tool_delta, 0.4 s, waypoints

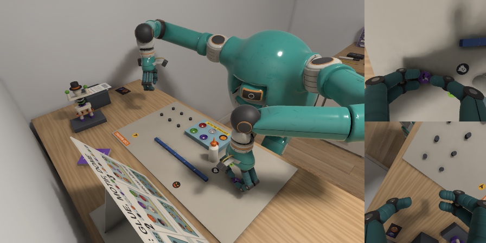R -158 438 874, 0 100 1, -17 1 -99, 48, tips 0 -33 129, 12 32 130, -12 32 130. L 137 541 419, 0 100 1, -57 -1 82, 17, tips 0 17 129, 12 -17 130, -12 -17 130. Base. Camera 557, -3 59 81, 100 5 0

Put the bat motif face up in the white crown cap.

R500500500500500500501t500500500i500500500m500500500 L482510471500500483498t500498500i500502499m500501500 B500500500
